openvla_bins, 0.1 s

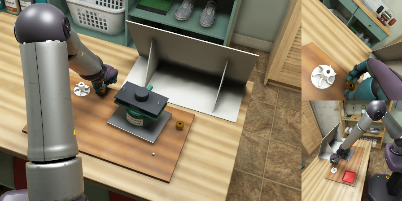R -171 -39 1281, -6 67 74, 23 -71 66, 18, tips 15 30 124, 24 62 125, 7 64 125, -10 43 56, -22 41 51. Base. Camera 1836, 6 -68 -73

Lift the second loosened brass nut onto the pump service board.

128 128 128 128 129 130 11 127 122 130 129 132 130 128 131 130 128 128 128 128 128 128 128 128 128
